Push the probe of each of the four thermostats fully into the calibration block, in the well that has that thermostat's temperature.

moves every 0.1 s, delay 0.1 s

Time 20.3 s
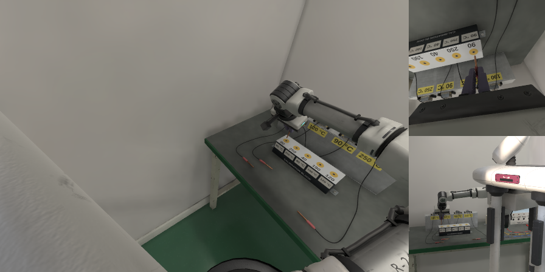C544 R585612373547583530446501584007e590556272

R501507500
R500506500
R500506500
R500506500
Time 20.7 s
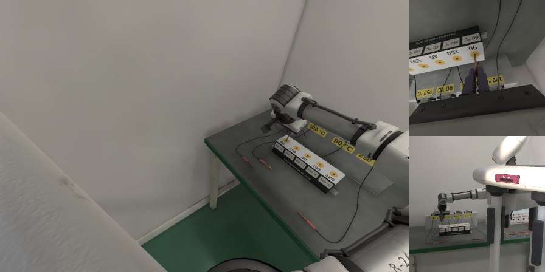C544 R586615373548583530446501584007e590558272

R500506500
hold
R500502500
hold
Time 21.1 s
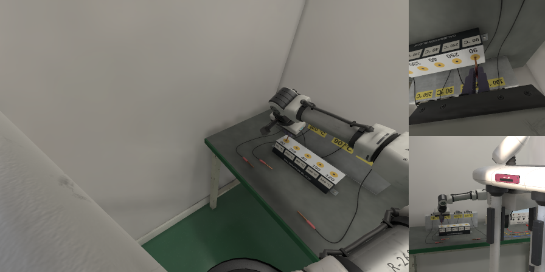C544 R586617373548583529446501584007e591559272

hold
R500504500e499498501
R500509500
R499513500
R499514500
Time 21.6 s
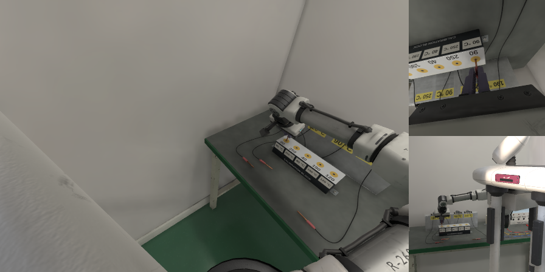C544 R586619373548583529446501584007e591559272

R499514500
R500514500
R500514500
R500512500
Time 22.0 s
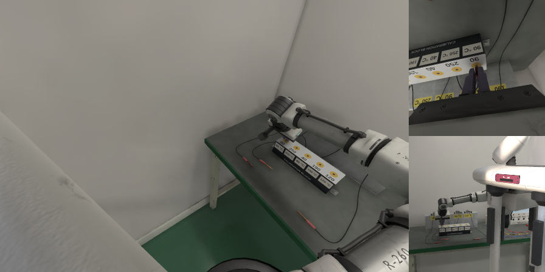C544 R586624373548582530446501584007e591562273

R500510500
R500510500
hold
R500509500
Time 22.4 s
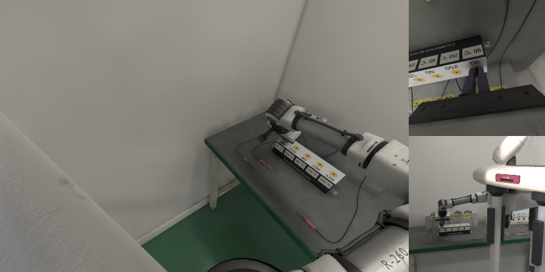C544 R586625373549582530446501584008e592564273

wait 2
R500504499
R500501499498500501517e499496500
R500500499
R500500499499500501500
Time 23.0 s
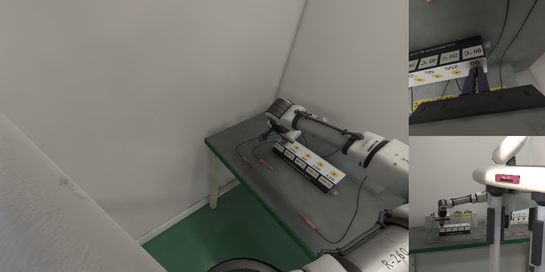C544 R586625373549582530446501584007e591563273

hold
hold
hold
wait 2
R496490500500501501500
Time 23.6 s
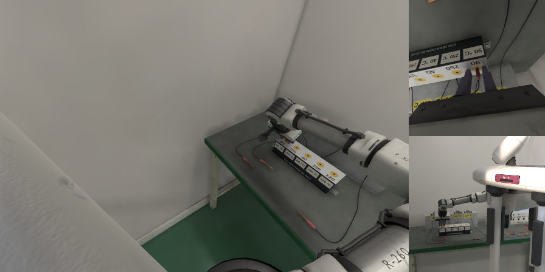C544 R586625373548583529446501584024e591562273

R492481498501502502500
R490477491502505507500
R492480483503509512500e505494483
R495484478503512516500e508498476
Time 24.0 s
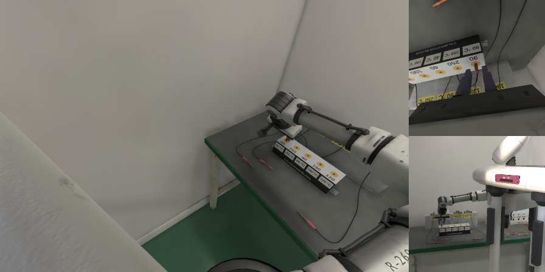C544 R583619371545584529449498586024e591561271

R496487476504512516500e509503473
R496490474504512516500e509507471
R497492473504512516500e509508468
R498493473504512516500e508509468
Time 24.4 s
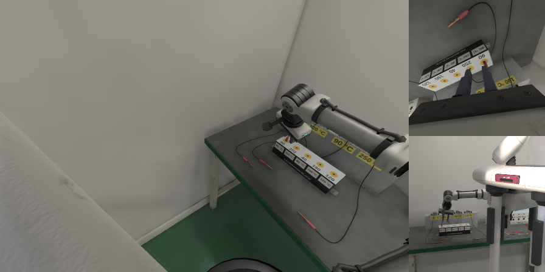C544 R581614362531591527466484593024e595561261

R499494473504512516500e507511467
R499496472503512516500e506514467
R499497472503512516500e505515465
R500498472504512517500e503517465
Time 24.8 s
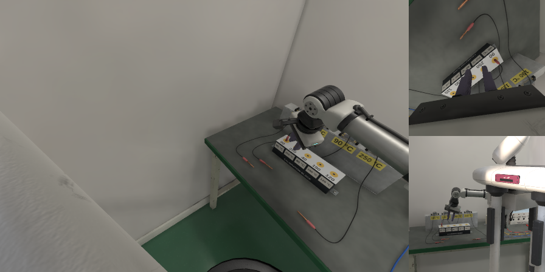C544 R580611351515595529487473595024e597566247

R500499472504512517500
R501501472504512516500
R500502473503512516500
R501503473503512516500
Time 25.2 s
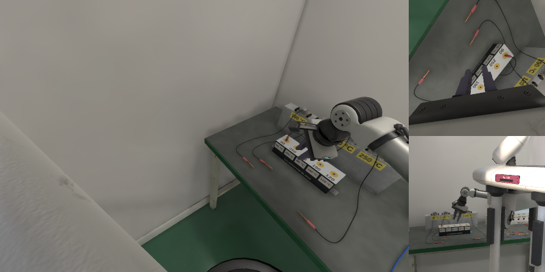C544 R580611339498594533510467594024e598573232

R501505473504512516500
R502506472504512516500e491525461
R502507473504512516500e488524461
R503508473504511516500
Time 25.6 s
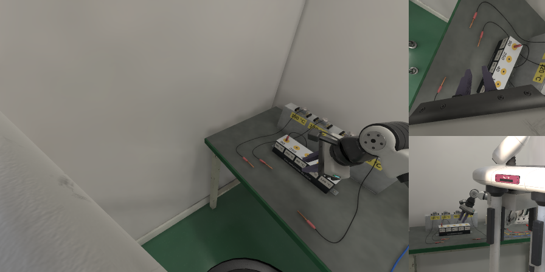C544 R580612328484590540534467588024e596583217

R502509474504511516500
R503511474503512516500
R503511475503512516500
R503512475504512516500
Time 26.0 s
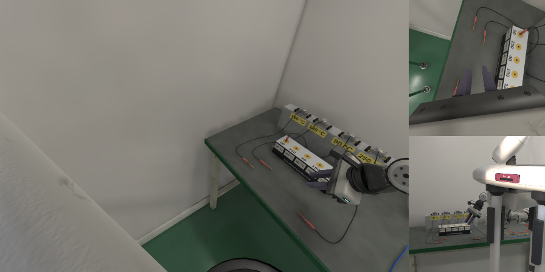C544 R581617317472583549555472579024e589596202

R503514476504512516500
R503515477504512516500
R503517478503511516500e472527475
R503518478503511516500e471525477
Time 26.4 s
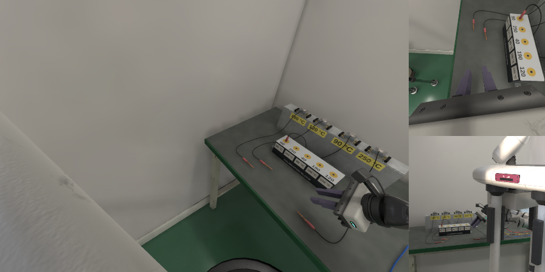C544 R582622307463572559573482566024e578609191

R503519480503511515500
R503518485503510513500
R502516490503508510500
R501514494502505506500
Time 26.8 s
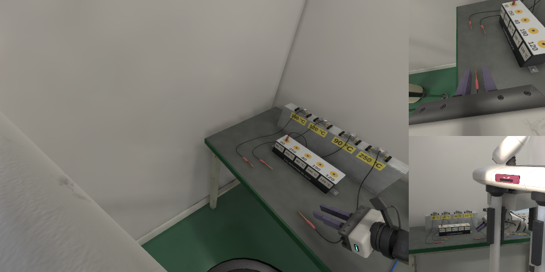C544 R583629299459561568584496554024e566619183

R500512495
R500508497
R500504498
hold
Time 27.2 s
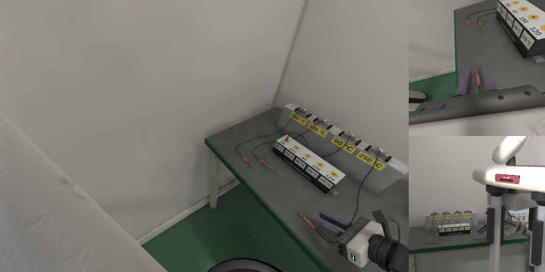C544 R583634297459557571587500550024e561623181

hold
hold
R499507499500499500500
R499513497
R499517496500498500500
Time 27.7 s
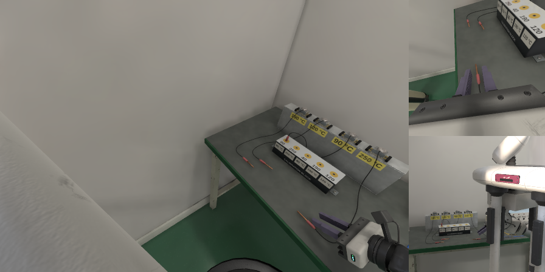C544 R583635297459557571586500550024e561624181

R499516497
R499515498
R499512499
R500509500
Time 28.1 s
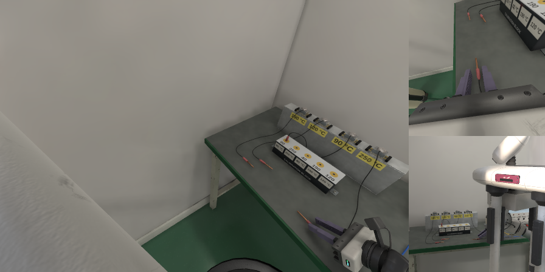C544 R583642296458557570586500552024e558627181

R500507500
hold
R500504500499500500500
R500504500499500500476
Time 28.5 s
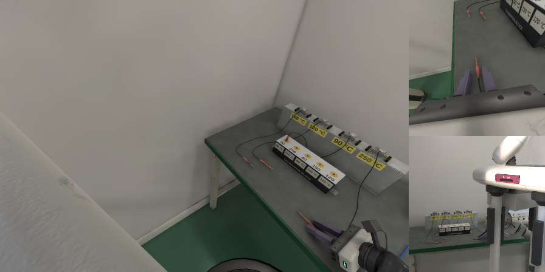C544 R583644296457556571586500552024e557628181

hold
hold
hold
hold
hold
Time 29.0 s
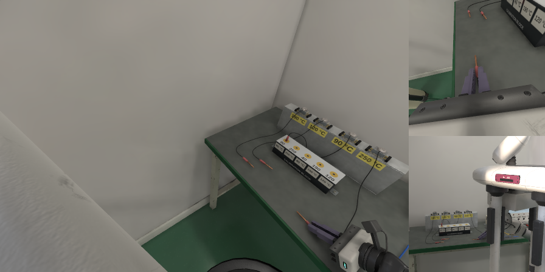C544 R582644295457556571585501552008e557628181

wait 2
R501493503499499497500
R501482505499497495500e515485501
R501471507498493491500
R503467508497490488500
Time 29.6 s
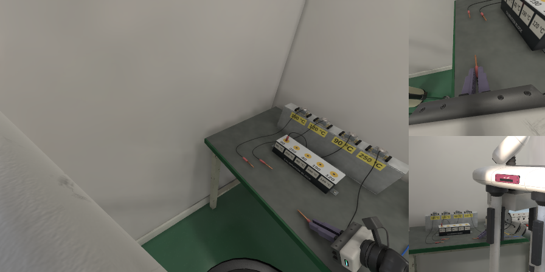C544 R583641296458559569584498553007e559625181

R506466511497489485500
R509468512497489484500
R513471513497488484500
R516473515496488484500
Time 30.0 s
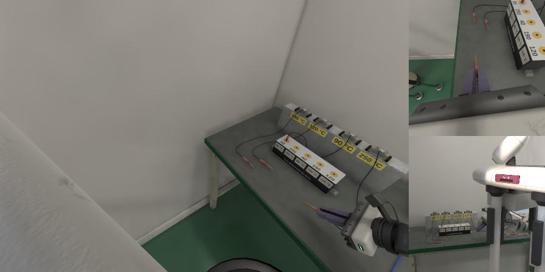C544 R585627300461570560574485566007e572613186

R519475517496489484500
R521477517497489484500e525464523
R522479517497489485500
R523481518496489484500
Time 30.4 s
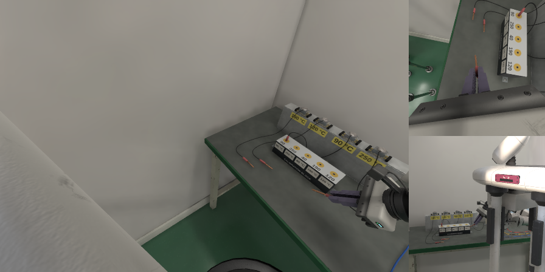C544 R592617307468580550557474578007e585599196

R523482520496489484500
R523482521496489484500
R523483522496489484500
R523484523497488484500
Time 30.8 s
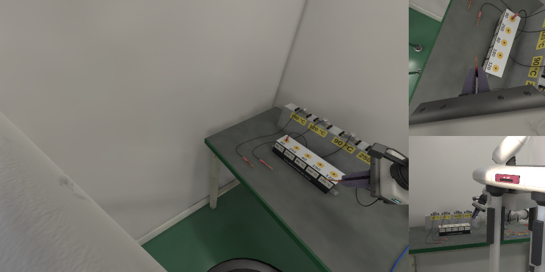C544 R602609314479589541538468587007e592586207

R522485525497488484500e509473530
R520486526497489483500
R516487529496489483500
R512488531496489484500
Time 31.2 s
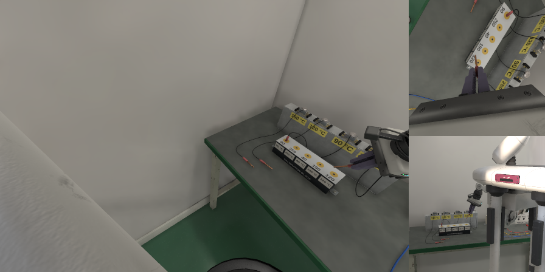C544 R611603324494594534515467593007e596576220

R505490533496489484500
R499493534497489484500e501481532
R492495534497488484500e499480529
R487498533497488484500
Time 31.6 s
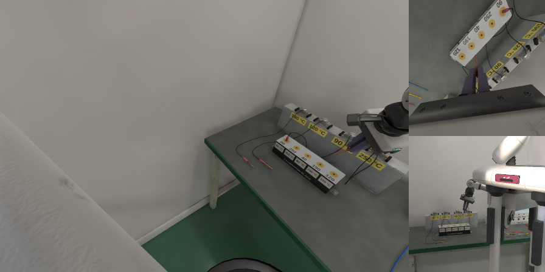C544 R613598338510595529493471596007e598568234

R482501531497488484500
R479504529496489484500
R477506527496489484500
R475509525497488484500e495489525
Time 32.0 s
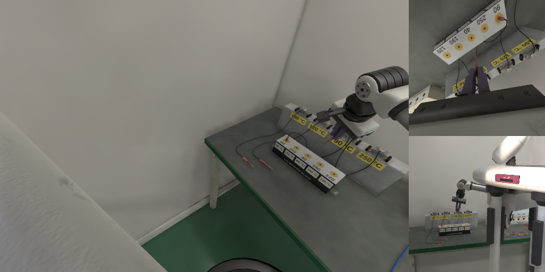C544 R607598350526593527471480594007e597562246

R474513523497488484500e495490523
R475515520497489485500e495493522
R478517514497490487500e496497519
R483517509498493491500e497500514
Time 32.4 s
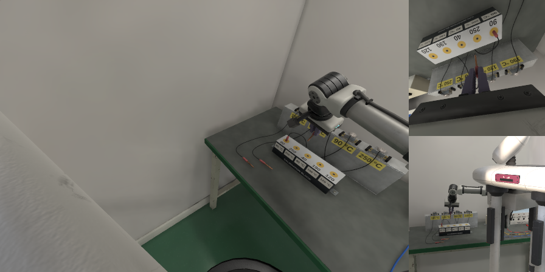C544 R597603360542586528454494588007e595558256

R490515504499496495500
R495513501
R498508500
R499504500
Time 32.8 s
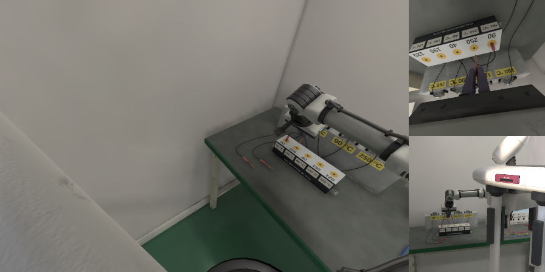C544 R593609362548583530447500585007e594559259

hold
hold
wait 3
R500505500499500499500
R500509500498500499500
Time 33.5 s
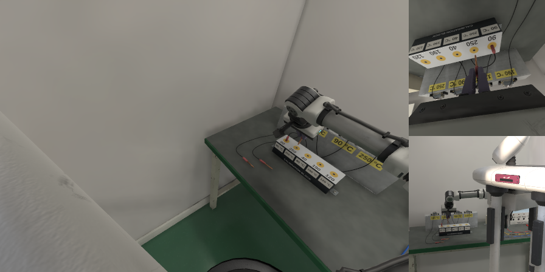C544 R592610362548583530447500585007e594559260

R500510501
R500507500
R500506500
R500506500
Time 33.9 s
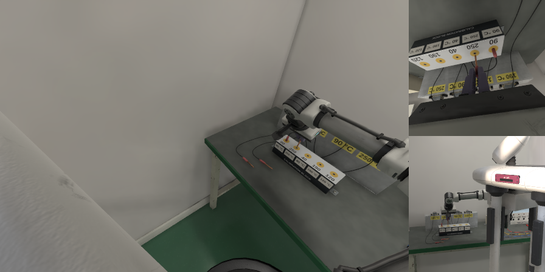C544 R592614362548583528447502585007e594561261

R500506500
R500506500
R500504500
hold
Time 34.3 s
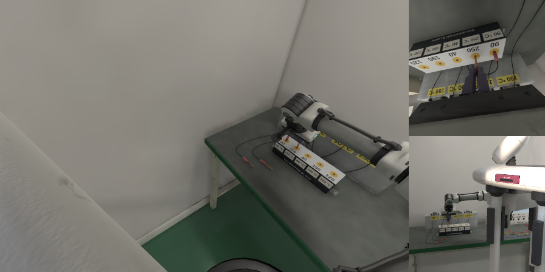C544 R592616362548583528447502585007e595562261

hold
R500504500e499497501
R500509500e500501501
R499513500e501505501
